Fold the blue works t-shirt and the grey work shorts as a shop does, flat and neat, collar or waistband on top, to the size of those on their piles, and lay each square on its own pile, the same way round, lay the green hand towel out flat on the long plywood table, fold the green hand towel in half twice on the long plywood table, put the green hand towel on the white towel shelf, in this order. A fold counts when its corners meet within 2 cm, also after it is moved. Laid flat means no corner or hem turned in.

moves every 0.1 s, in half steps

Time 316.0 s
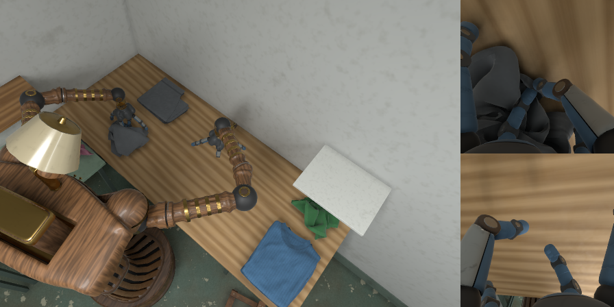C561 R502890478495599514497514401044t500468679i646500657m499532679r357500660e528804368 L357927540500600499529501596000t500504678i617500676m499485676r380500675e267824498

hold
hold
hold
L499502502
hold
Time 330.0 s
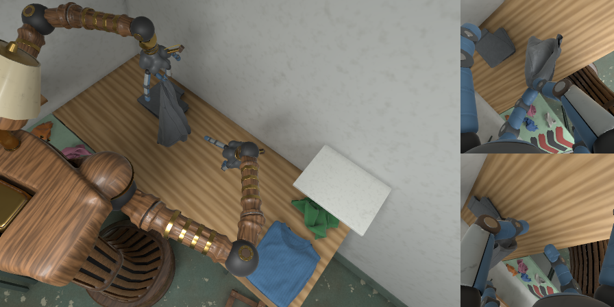C561 R515828429479589540444523420044t500468679i646500657m499532679r357500660e519752297 L439759486511599513586497450000t500503678i616500677m497485676r384500677e330703498

hold
hold
hold
hold
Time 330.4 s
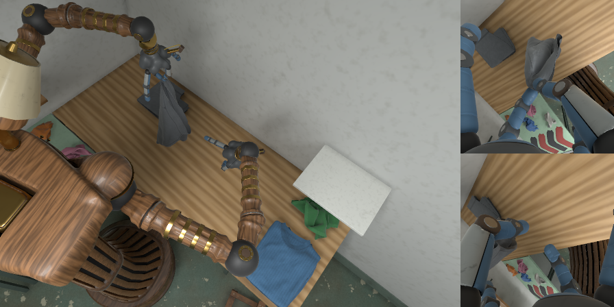C561 R515828429479589540444523420044t500468679i646500657m499532679r357500660e519752297 L439759486511599513586497450000t500503678i616500677m497485676r384500677e330703498

hold
hold
hold
hold
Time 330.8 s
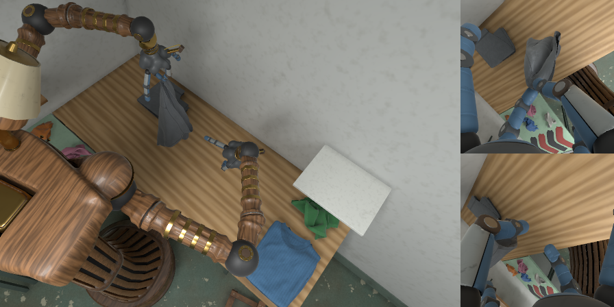C561 R515828429479589540444523420044t500468679i646500657m499532679r357500660e519752297 L439759486511599513586497450000t500503678i616500677m497485676r384500677e330703498

hold
hold
hold
hold
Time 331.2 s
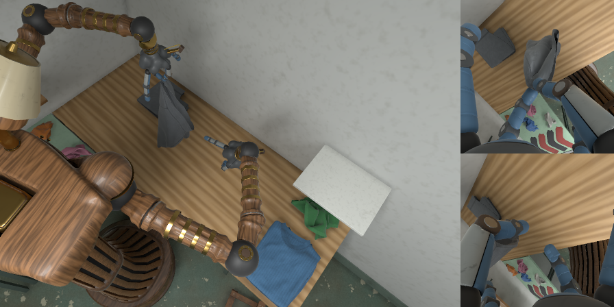C561 R515828429479589540444523420044t500468679i646500657m499532679r357500660e519752297 L439759486511599513586497450000t500503678i616500677m497485676r384500677e330703498

hold
hold
hold
hold
